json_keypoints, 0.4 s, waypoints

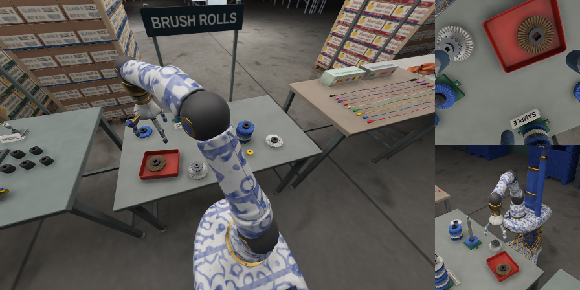R 518 251 283, 0 1 -100, 90 45 0, 132, tips 0 -74 147, 64 37 147, -64 37 146. Base. Head -17 50. Camera 14 129 724, 61 -19 -77, -29 -96 0
{"arm": {"points": [517.6, 250.4, 403.1, 449.7, 217.6, 282.8, 585.6, 285.3, 283.4], "thumb": [0.0, -73.8, 146.7], "index": [63.9, 37.3, 146.5], "middle": [-64.0, 37.0, 146.2]}, "base": [0.0, 0.0, 0.000], "head": [-0.293, 0.874]}

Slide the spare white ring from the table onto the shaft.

{"arm": {"points": [516.2, 142.3, 444.2, 443.7, 119.3, 324.2, 588.5, 165.7, 324.2], "thumb": [0.0, -73.7, 147.2], "index": [64.0, 37.4, 146.4], "middle": [-64.1, 37.1, 146.1]}, "base": [-0.1, 0.2, 0.000], "head": [-0.291, 0.873]}
